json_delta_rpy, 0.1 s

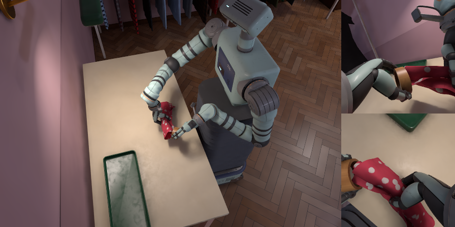R 382 34 82, -77 16 -61, 63 7 -77, 16, tips 12 23 104, 18 52 105, 3 53 105. L 355 135 106, 65 -8 -76, -61 -65 -45, 57, tips 12 -5 105, 18 -75 106, 4 -74 105. Base. Camera 528 728 1133, -14 -57 -81, -97 23 0

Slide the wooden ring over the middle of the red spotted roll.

{"right": {"grip": 0.02}, "left": {"position": {"x": 2.0, "y": 0.4, "z": 0.2}, "rotation": {"roll": 2.3, "pitch": -1.6, "yaw": 0.2}, "grip": 0.52}}
